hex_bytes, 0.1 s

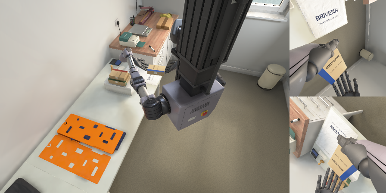R 141 898 1153, -92 -10 38, 3 95 31, 30, tips 55 104 74, 30 143 97, 5 154 101, -20 145 97, -44 122 85. L -3 898 1184, 99 -10 -2, -10 -95 -30, 27, tips 56 -104 75, 30 -140 102, 5 -152 103, -20 -144 98, -44 -120 88. Base. Camera 1259, -3 76 65, 100 4 0

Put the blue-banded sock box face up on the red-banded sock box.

800800800800800800B5C8008008008008008008008008008007F080C800800800800800800800800800B938008008008008008008008008008008008008008008008178267FD
